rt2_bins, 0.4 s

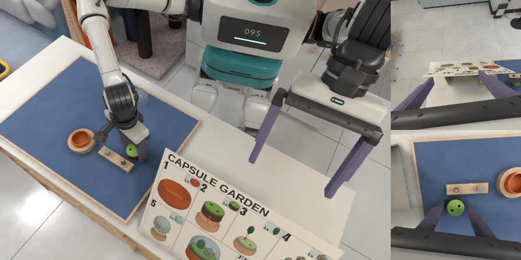R 503 -281 44, 0 0 -100, -51 -86 0, 70. L 636 97 388, 48 -12 -87, -24 -97 0, 128. Base. Camera 864 -54 843, -51 -6 -86, -21 98 6

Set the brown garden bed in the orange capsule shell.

0 128 128 128 128 128 128 211 128 128 128 128 128 128 0 128 128 128
